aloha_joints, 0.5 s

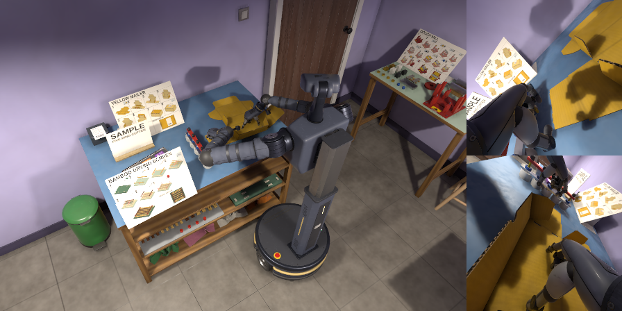R joints 54 16 -61 65 75 -59 -41, 591 -2 832, 1 1 -100, 25 97 1, 74, tips 15 -15 121, 16 104 124, 6 44 74, -10 40 66, -21 39 60. L joints 63 60 -90 109 18 -61 77, 562 299 873, 18 15 -97, -98 -8 -19, 32, tips 16 -14 108, 16 -80 109, 6 -43 74, -10 -40 66, -22 -39 59. Torso joints 722. Base. Camera -803 984 2397, 58 -35 -74, -52 -85 0
[1.104, 1.043, -1.570, 1.911, 0.308, -1.065, 1.344, 0.34, 0.016, -0.014, 0.108, 0.016, -0.080, 0.109, 0.006, -0.043, 0.074, -0.010, -0.040, 0.066, -0.022, -0.039, 0.059, 0.935, 0.277, -1.061, 1.143, 1.313, -1.035, -0.723, 0.77, 0.015, -0.015, 0.121, 0.016, 0.104, 0.124, 0.006, 0.044, 0.074, -0.010, 0.040, 0.066, -0.021, 0.039, 0.060, 0.722, 0.000, 0.000, 0.000]

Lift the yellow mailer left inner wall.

[1.035, 0.954, -1.607, 1.778, 0.188, -1.064, 1.441, 0.34, 0.016, -0.014, 0.108, 0.016, -0.080, 0.109, 0.006, -0.043, 0.074, -0.010, -0.040, 0.066, -0.021, -0.039, 0.059, 0.919, 0.264, -1.066, 1.100, 1.319, -1.023, -0.759, 0.62, 0.015, -0.007, 0.124, 0.017, 0.091, 0.127, 0.006, 0.043, 0.074, -0.010, 0.040, 0.066, -0.021, 0.039, 0.060, 0.722, 0.000, 0.000, 0.000]
